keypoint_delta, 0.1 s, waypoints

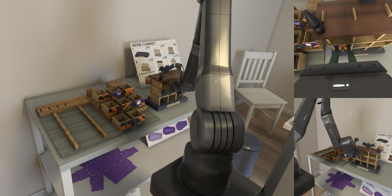R 139 452 959, -44 71 55, 78 0 62, 26. Base. Camera 547, 3 45 89, 100 -7 0

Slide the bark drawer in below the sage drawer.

R507489490500500500500500500 B500500500
